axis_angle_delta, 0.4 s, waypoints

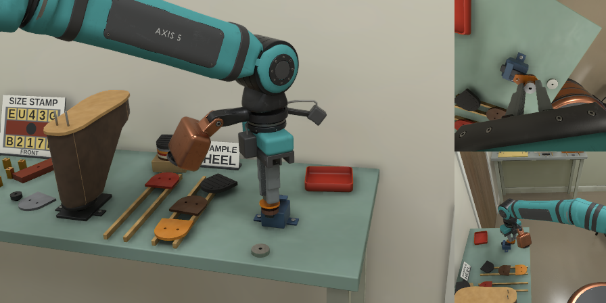R 421 -563 79, 0 0 -100, -95 -30 0, 21. Camera -441 -499 534, 92 0 -40, -3 -100 -7

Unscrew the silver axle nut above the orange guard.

position: 0.0 0.0 0.2; rotation: 0.25 0.07 0.97 0.2; gripper: 3.6
